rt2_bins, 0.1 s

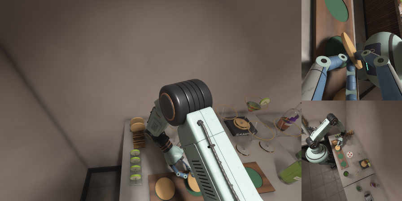R 287 5 84, -61 -62 -50, -79 43 43, 4, tips 0 -9 146, 12 7 147, -6 1 144. Base. Camera 53 204 751, 75 -6 -66, -8 -100 0

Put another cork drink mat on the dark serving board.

0 127 126 124 128 128 128 255 128 128 128 128 128 128 128 128 128 128 128 128
